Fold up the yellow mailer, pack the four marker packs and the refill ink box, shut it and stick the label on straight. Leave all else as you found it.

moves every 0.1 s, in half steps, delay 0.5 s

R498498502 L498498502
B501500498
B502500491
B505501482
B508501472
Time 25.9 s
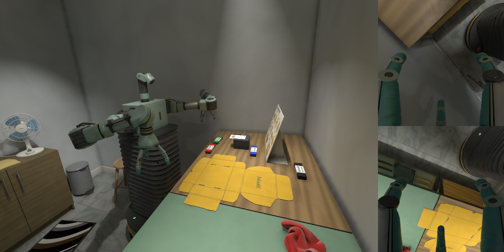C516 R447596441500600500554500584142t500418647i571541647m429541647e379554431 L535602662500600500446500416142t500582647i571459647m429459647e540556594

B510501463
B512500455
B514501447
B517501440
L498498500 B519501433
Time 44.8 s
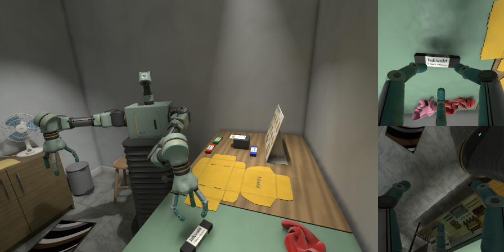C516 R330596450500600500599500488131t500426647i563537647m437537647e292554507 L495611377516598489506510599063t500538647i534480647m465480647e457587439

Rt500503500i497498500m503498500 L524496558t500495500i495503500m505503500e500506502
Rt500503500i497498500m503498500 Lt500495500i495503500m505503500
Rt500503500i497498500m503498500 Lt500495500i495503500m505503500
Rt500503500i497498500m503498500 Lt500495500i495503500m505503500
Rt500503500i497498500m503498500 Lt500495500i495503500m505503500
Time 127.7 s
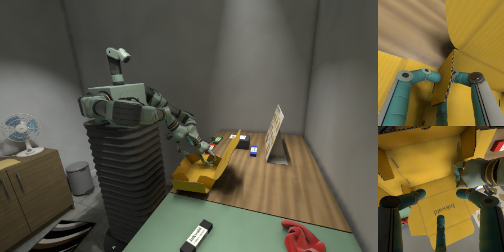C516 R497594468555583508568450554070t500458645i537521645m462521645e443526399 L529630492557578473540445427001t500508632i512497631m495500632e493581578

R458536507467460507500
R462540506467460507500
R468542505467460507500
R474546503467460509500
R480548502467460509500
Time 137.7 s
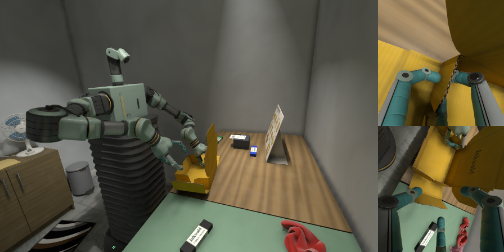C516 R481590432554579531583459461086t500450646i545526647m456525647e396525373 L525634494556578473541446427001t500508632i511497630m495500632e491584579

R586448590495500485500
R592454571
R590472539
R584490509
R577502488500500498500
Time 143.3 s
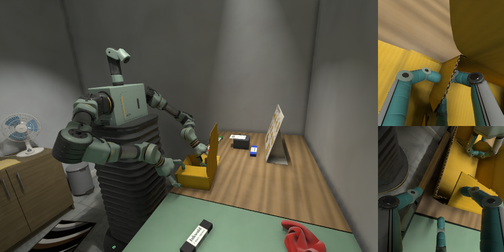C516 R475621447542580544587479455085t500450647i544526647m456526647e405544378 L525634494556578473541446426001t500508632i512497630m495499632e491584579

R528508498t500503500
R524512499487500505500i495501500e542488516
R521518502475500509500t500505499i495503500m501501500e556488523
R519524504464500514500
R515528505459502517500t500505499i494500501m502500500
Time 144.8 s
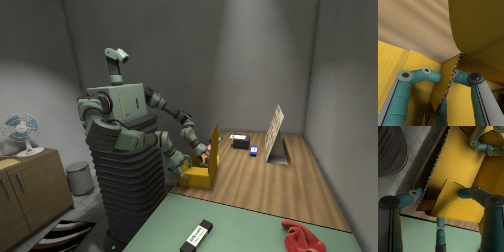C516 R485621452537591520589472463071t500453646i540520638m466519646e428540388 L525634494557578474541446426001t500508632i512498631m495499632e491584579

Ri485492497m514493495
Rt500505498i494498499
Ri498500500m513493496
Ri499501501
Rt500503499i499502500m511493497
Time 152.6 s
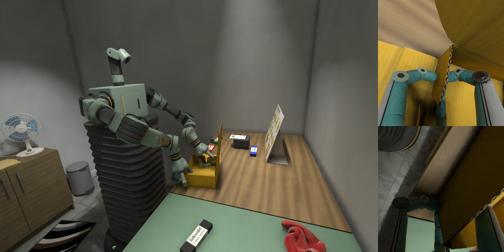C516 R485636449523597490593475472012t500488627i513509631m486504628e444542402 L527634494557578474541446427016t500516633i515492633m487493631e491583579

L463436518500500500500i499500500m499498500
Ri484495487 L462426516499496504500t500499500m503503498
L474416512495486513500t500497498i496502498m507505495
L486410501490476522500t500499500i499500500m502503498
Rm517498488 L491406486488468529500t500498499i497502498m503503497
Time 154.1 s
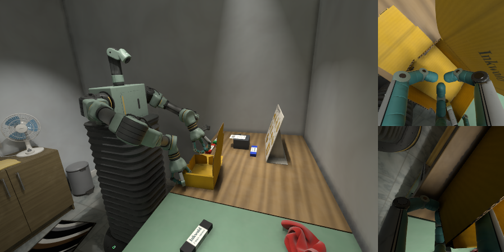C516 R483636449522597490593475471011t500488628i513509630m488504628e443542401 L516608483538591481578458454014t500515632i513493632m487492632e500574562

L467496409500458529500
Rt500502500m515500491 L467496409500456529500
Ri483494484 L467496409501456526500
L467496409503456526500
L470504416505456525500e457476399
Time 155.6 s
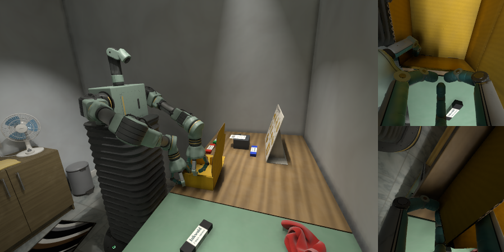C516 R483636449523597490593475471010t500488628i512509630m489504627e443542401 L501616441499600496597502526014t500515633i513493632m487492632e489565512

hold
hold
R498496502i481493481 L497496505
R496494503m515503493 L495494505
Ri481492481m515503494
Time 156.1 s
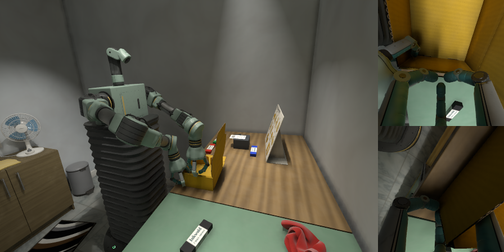C516 R483636449523597490593475471010t500488628i512509630m489504627e443542401 L501616441499600496597502526014t500515633i513493632m487492632e489565512

hold
hold
Rt500498501i485494485m510506497
Rt500497502i487495488m508506499
Rt500502499i493493493m505500497
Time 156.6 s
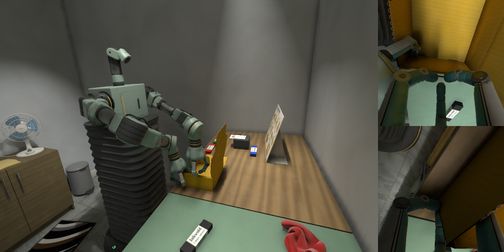C516 R483636449522597490593475472010t500488628i512510630m489504627e443542401 L501616441499600496597502526014t500515633i513493632m487492632e489566512

Rt500502498i494494494m504501497 L496498503500504500500
Rt500504496i492493492m506499495 L496504501500514500500
Rt500502498i494496495m504501497 L494504499500518500500
Ri493496495m505500497
R498498502t500505498i491495494m508499496
Rt500508498i489493494m510498496 L498498502500502500500
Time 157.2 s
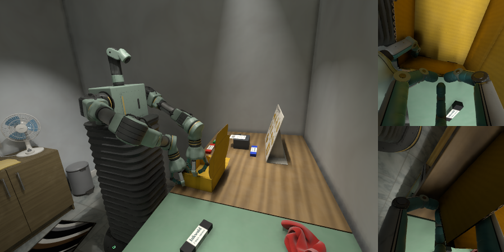C516 R483636449522597490593476471010t500487629i512508629m489503628e443542401 L501616441499600496597502526014t500515633i513493632m487492632e489566512

Rt500508497
Ri488493492m510497494
Rt500507495i487492490m511496492
Rt500505497i491495494m507498495 L496498503500504500500
R500494502504500497500t500501499i497498498m502499499 L494504499500516500500
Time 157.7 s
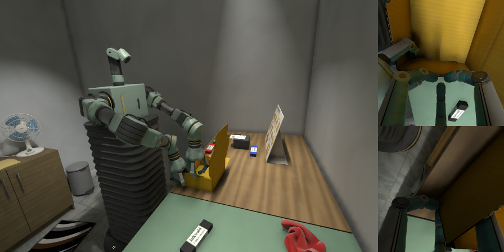C516 R483636449522597490593475471010t500487629i512508629m489503627e443542401 L500617440499600496598502518014t500515633i513493632m487492632e488566512

R500490500505498495500t500500501i499499500m500503502 L493510497500526500500
Rt500504498i494495496m506499498 L493514497500524500500
Rt500508495i488492491m512496493 L496514499
Rt500509494i486492489m513495490
Rt500511493i485492488m515494488 L496506503500502500500
Rt500512491i483491486m517493486
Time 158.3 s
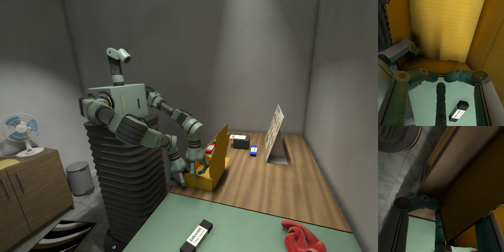C516 R483635449523597491592475471009t500488630i512508631m489503629e443542401 L500618440499600496599502514014t500515633i513493632m487492632e488566511

R501494504t500513490i482489484m518494485 L499504504t500501501i500499502
R501494504500500498500
Rm518497486 Lt500502502
Li501499503
Rm518498487 Li502498503
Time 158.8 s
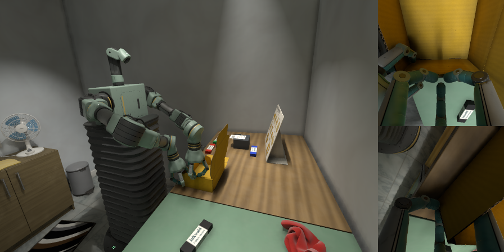C516 R483635449524597492592475471008t500489631i512507631m489502630e442543400 L500619439498600497600502505013t500514632i513493631m487492632e487567510

Lt500502503
Li503498503
hold
Lt500503503i503497503
Ri483488483m519499487 L497506505i504497503
L497510505
L497516505t500504503
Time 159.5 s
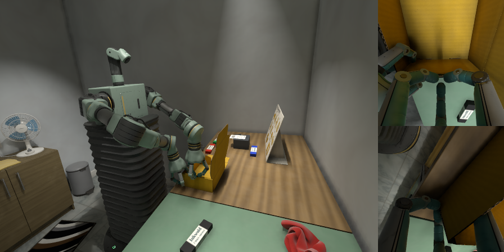C516 R483635449524597492592475471007t500489631i511507631m490500629e442543400 L500619439499600497600502505012t500514632i512493632m487492632e487566510

L497520505i504497504
R500492502 L497526505i505497504
Rm519500486 L497528507t500505504
L499532506i505497505
L497532507t500505505
Lt500504504i504498504m501501500
Ri482487482m520501485 Lt500501501i499501501m504502498
L497530507t500499500i497503499m506503496
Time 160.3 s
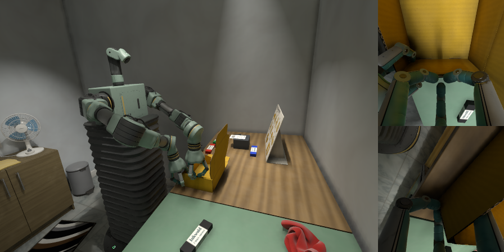C516 R483635449524597492592475471007t500490631i511507632m490500630e442543400 L500620439499600496600501505012t500514631i512493631m487492632e487567510

Lt500498501i496504500m506503496
Lt500498501i496504500m505503496
Lt500499502
Lt500500503m501501499
Rt500508493i486490487m515501490 Lt500501505i501500504m500499501
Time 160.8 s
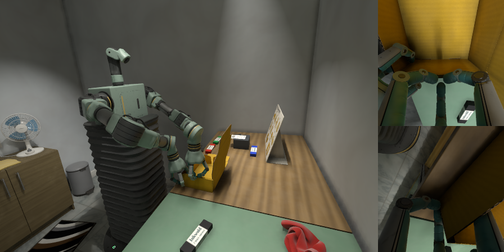C516 R483635449524597492592474471006t500490631i512507632m490500630e442543400 L500620439499600497600501505012t500513629i512492629m488493632e486567510

Rt500502499i495497497m505500498 Lt500502505i502499504
Rt500499500i501500500m499500500 Lm499498501
Rt500498500i502501500m498501500 Li503499504m499498501
Rt500497499i504502500m497502500 Lt500503505i503498505m498498502
Rt500496499i504503500m496504500
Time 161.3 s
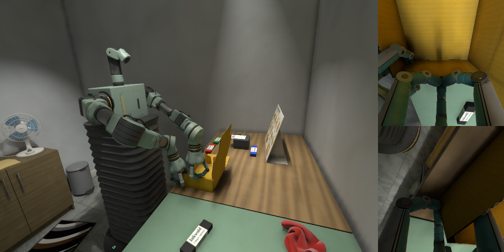C516 R483635449524597492592475471007t500490631i512507632m490500630e442543400 L500621439500600497600501505001t500510626i507496626m493497628e486567510

Rt500486500i510506500m489510501 Li504498505
Rt500488502i507504500m491510502
Rt500492501i505503500m493508502
Ri502501500
Rm499502501
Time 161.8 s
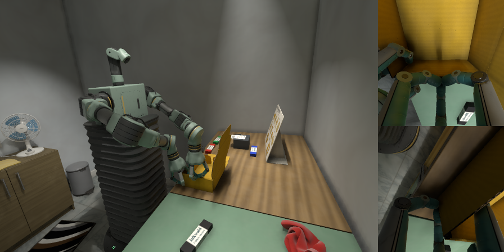C516 R483634449525596492592474471014t500486631i515509632m487501630e442542400 L500622439499600496600501505003t500510626i507496626m491495630e486567510

Rm500502500
Rm500501500
hold
L493516506t500504505m499500500
L493504506t500505506i505497506m498499501
L493488506t500506506i507496506m496497501
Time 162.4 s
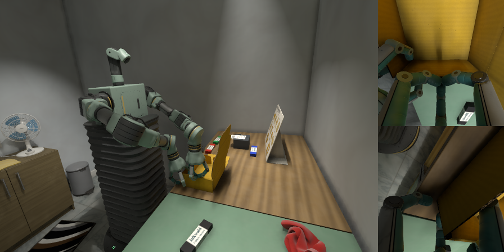C516 R483635449525597492592474471035t500474632i522513632m478513632e442542400 L500622439499600496600501505003t500510626i507496626m491495631e486567510

L493474506t500507506i508495506m495497502
L495464505t500507505i508495505
L499466504t500505503i505496503
Lt500502501i502498501
Lt500500499
Lt500499500
Lt500499500i499501500
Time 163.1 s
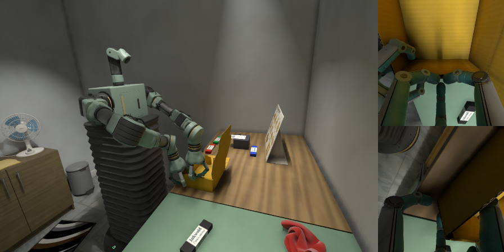C516 R483635449525597492592474471035t500474632i522513632m478513632e442542400 L500620439499600497600502505015t500516632i513493631m486492632e487566510

hold
hold
hold
L500492508500498500500i501500500m499499500
L510470527498488500500t500509500i508495500m492495500
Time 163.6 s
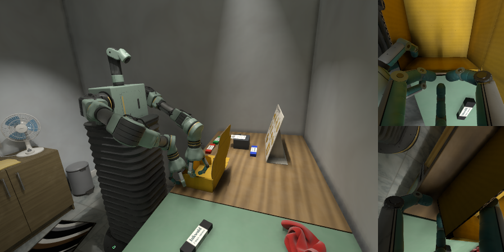C516 R483635449525597492592474471035t500474632i522513632m478513632e442542400 L500617440498600497600502505020t500518633i516490633m485491633e488565510

R498494502 L521444551498476502500m492495500
R498470502 L537436580496468503500
R498440502 L548442604497464505500
R498416502 L554458622497462505500
R500404502t500496500i504502500m496502500 L555470629497462505500m499500500
R503400504505494503500t500492504i511506508m489507508 L556482631497460505500e544502626
R511404506509486506500t500487511i511506511m489507511 L558492631497460507500
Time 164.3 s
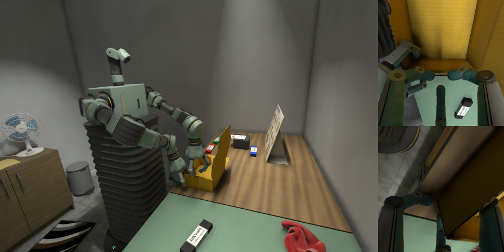C516 R483634449525597492592474471035t500474632i522513632m478513632e442542399 L501612443498600496599502512034t500526633i522487633m479487633e493563516

R535424513512478508500t500487512i509505510m491505510 L558500631497460507500
R562450522514476507500i506504506m494503506 L556504631497462507500
R584474530516476507500t500494504 L556504631499462506500
R593490536516476507500t500496502 L558504633499462506500e502504618
R595502536517476505500t500500499 L558504631499462506500
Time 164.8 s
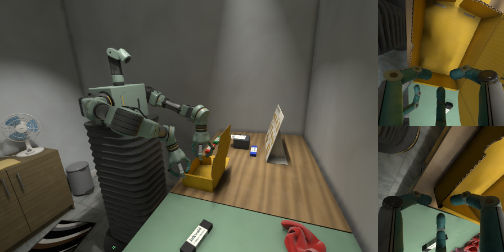C516 R483621449525597493592474471044t500470633i526515634m474515634e442531397 L511605464497600493594505535038t500527633i523486633m477487633e503562536

R591514534517474505500t500501499 L556510631497462507500
R573538526517474503500 L553524626497462507500
R553562520517476503500 L549546617497462507500
R528584508517476503500 L543572601499460506500
R513592503516478501500 L538594586500462508500e462552545
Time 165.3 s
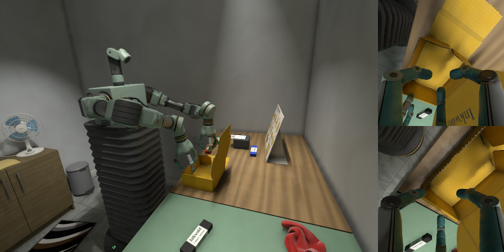C516 R496611454519598506597482485071t500455646i537522645m463521645e445527401 L523606492495599490579510560038t500527633i523486633m477487633e506563566

R502586500512482500500 L533610573500462508500
R498572498506490499500 L527612562499464506500
R498560498 L517584543499472504500
R498552500
R496536499 L502516510
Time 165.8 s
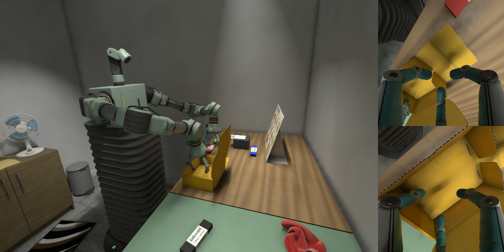C516 R509619459514597519599486498070t500457645i537522645m463521645e449537406 L533612513494599487563514577038t500527633i523486633m477487633e503565582

R494532499
Rt500501501m499500501
R496530499
hold
Rt500500502
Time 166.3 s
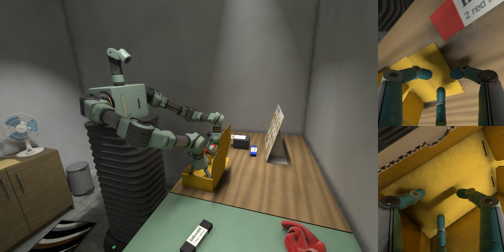C516 R509633459512596525599486505070t500456645i537522645m463521645e448549409 L538631524492598484544518588038t500527633i523486633m477487633e496574587

Rm498500502
L500498498
Rt500501502m498500503 L501498496
Rm497500503 L503500493
Rt500501502
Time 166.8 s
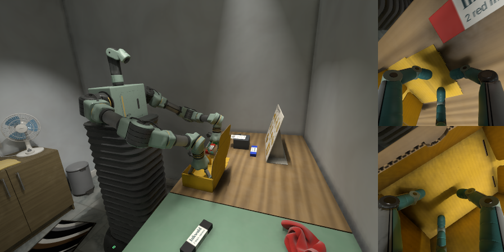C516 R509633459511597524599487504070t500457644i537522645m464522644e448549410 L538632525492598484543518588038t500527633i523486633m477487633e496575586

L501500496
hold
Rm496500502
hold
hold
R492532500m495500502 L502510500
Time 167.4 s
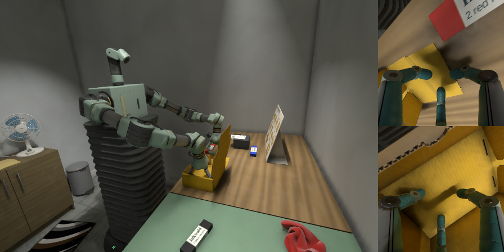C516 R509633459511597523599488505070t500457646i537522645m464521645e449549410 L538632524492598484543518588038t500527633i523486633m477487633e496575586

R489534498 L504522501
Rt500502501 L504534501
Rm495500502 L506536501500502500500
L504526499
Rm494500502 L502514498
L496504491
Rm494499502 L490504482
Rt500500501 L486502472
L485502468t500501501
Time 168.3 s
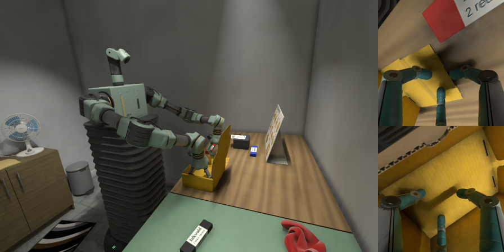C516 R509633459511597523599487505069t500457646i537522645m464522645e448549410 L539637525492598484544518588038t500527633i523486633m477487633e495577584

Rm493499502
Rm493498502 L490502480
L493496485489500506500
Rt500500501 L494490489480500510500t500496500
L496480491470500514500t500494500
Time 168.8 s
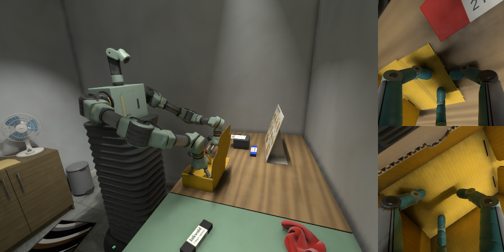C516 R509633459511597523599487505069t500458645i537522645m464522645e448549410 L538638523493599485544517588038t500527632i523486633m477487633e495577582

Rt500500501m493498502 L496472491467500517500t500493499
L496466491467500517500t500491498
Rm492499502 L493460487467500517500t500489496
L490456482468502515500t500488496
L489454476470502514500t500487495
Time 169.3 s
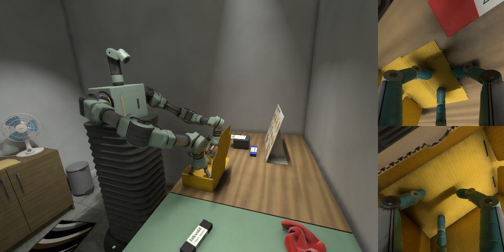C516 R509633459511597523599487505069t500457645i537522645m463522645e448549410 L538637521491598482543520588041t500532634i523486633m477487633e495577583

L485456468474502513500t500486494
L482458461476500513500t500487495
Rm492499502 L479462455480500510500t500490497
Rt500500502 L476468454484500510500
Rm491498502 L477474456t500500502
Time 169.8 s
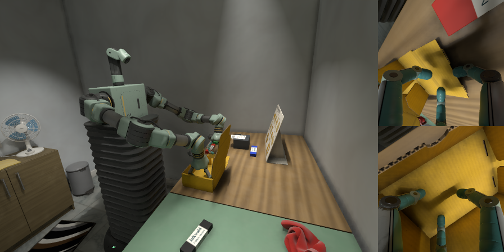C516 R509633459511597523599487505070t500457645i537522645m463521645e448549409 L538630521482590462540543581042t500532635i523486633m477487633e494576588

L479480455t500503504
L479496457502502500500t500505505
L479518459509500496500t500506506
Rt500499501 L486542470520500490500t500508506
Rm490498502 L490564482530500486500t500509506e496520462
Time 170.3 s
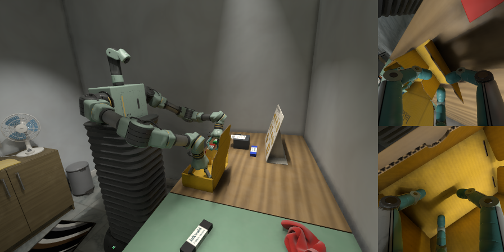C516 R509633459512597523599487505069t500458645i537522645m463522645e448549409 L535622515476583450537555575032t500518627i523486633m477487633e495575588

L496562491535500483500t500506503e498516462
L497554495537500480500t500503501
L493528487531500483500t500501500
L489500478524500487500t500499499
L485474466t500498499
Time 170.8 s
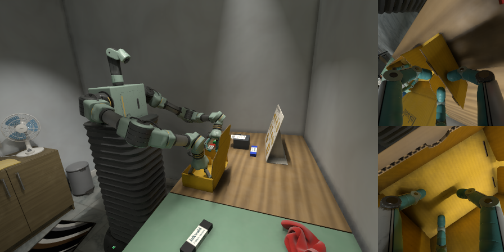C516 R509633459511597524599487505069t500457646i537522645m463522645e448549410 L531624508477586454538551577037t500525633i523486633m477487633e495577584

L479458457t500496498
Rm489498502 L475452450t500495498
L472452443t500493497
L468460435t500491497
L466468435t500490496
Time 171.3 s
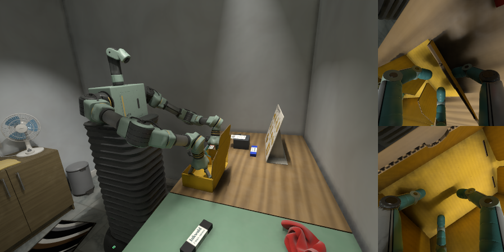C516 R509633459512597523599487505070t500457645i537522645m463521645e448549410 L531631508487596473542529586041t500532635i523486633m477487633e496577578

Rm489499502 L466478434t500493498i496503498m504503498
L466488435i495504497m505504497
L473500446t500492500
Rt500499502
Lt500491502
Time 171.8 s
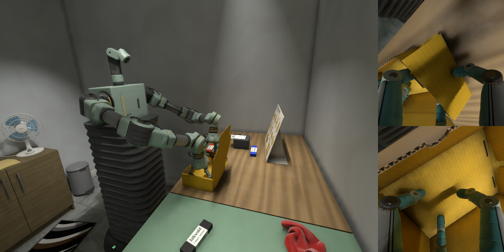C516 R509633459511597523599487506070t500457645i537522645m463521645e448549410 L528624502489597476542526587043t500535634i523486633m477486633e499574575

hold
Lt500492503
hold
Rt500497501 L493522487493500506500t500492502m502504499
L501512504491488508500t500495508i504500505m497501505
